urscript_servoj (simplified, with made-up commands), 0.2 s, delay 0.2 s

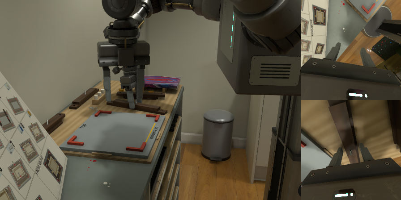R joints 98 41 -123 115 -61 2 3, 424 -292 32, -13 5 -99, -39 -92 0, 52. L joints 132 33 -123 134 -61 19 112, 399 235 236, 0 0 -100, -96 -28 0, 62. Torso joints 801. Base. Camera 300 968 472, 5 -95 -32, -100 -5 1
right: servoj([1.7018, 0.7235, -2.1543, 2.0015, -1.0724, 0.0289, 0.0525])
right: rq_move(136)
left: servoj([2.3027, 0.5827, -2.1487, 2.3426, -1.0594, 0.3393, 1.9510])
left: rq_move(112)
set_torso([0.801])
set_base([0.000, 0.000, 0.0000])

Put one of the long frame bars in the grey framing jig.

right: servoj([1.6965, 0.7245, -2.1543, 1.9988, -1.0685, 0.0244, 0.0574])
right: rq_move(228)
left: servoj([2.3021, 0.5808, -2.1483, 2.3410, -1.0594, 0.3399, 1.9514])
